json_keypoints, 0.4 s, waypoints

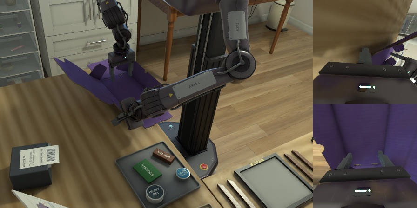R 332 -52 850, 0 -1 -100, 99 11 0, 80. L 430 181 825, 8 -70 -71, 7 -70 71, 0. Base. Camera 788 1008 1623, -41 -66 -63, -88 48 7
{"right": {"points": [332.0, -50.3, 970.2, 281.9, -57.3, 850.4, 381.2, -46.0, 849.9]}, "left": {"points": [420.1, 264.9, 909.3, 430.6, 173.6, 831.6, 429.1, 187.6, 817.4]}, "base": [0.0, 0.0, 0.000]}

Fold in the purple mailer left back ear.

{"right": {"points": [331.0, -45.9, 945.1, 281.1, -52.3, 825.2, 380.4, -41.3, 824.9]}, "left": {"points": [420.1, 264.7, 909.1, 430.5, 173.3, 831.4, 429.1, 187.5, 817.1]}}
